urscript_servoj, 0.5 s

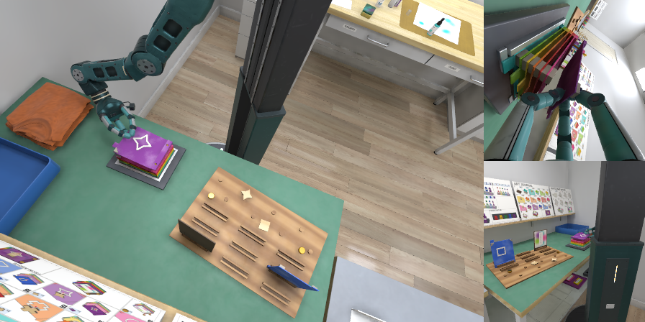R joints 21 24 45 30 -103 -141, 359 53 96, -45 89 -9, -7 7 99, 0, tips 0 -9 152, 6 3 151, -6 3 151. Torso joints 836. Base. Camera 215 558 863, -25 -39 -89, -95 26 15
servoj([0.3719, 0.4230, 0.7876, 0.5236, -1.7960, -2.4642])
rq_move(255)
set_thumb([0.000, -0.009, 0.152])
set_index([0.006, 0.003, 0.151])
set_middle([-0.006, 0.003, 0.151])
set_torso([0.836])
set_base([0.000, 0.000, 0.0000])

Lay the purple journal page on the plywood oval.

servoj([0.2938, 0.2436, 1.3236, 0.3629, -1.8951, -2.2646])
rq_move(247)
set_thumb([0.000, -0.013, 0.152])
set_index([0.009, 0.005, 0.152])
set_middle([-0.008, 0.005, 0.152])
set_base([0.000, 0.000, 0.0002])
